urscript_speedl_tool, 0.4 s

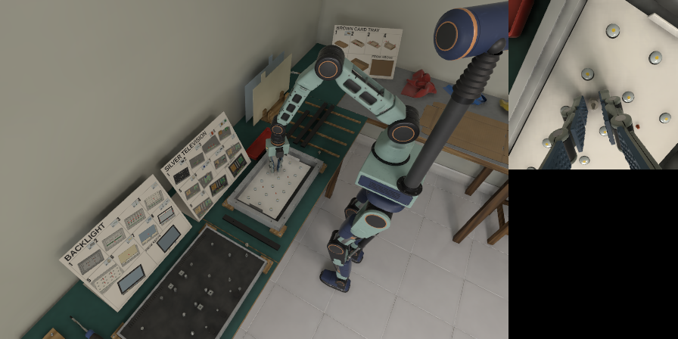R 108 1198 1027, 0 100 0, 97 0 23, 20. Base. Camera 1226, 0 76 65, 100 0 0

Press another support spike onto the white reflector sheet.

speedl(in_tool([0.084, 0.032, -0.155, -0.01, 0.00, 0.09]), a=5)
rq_move(211)
set_base([0.000, 0.000, 0.000])
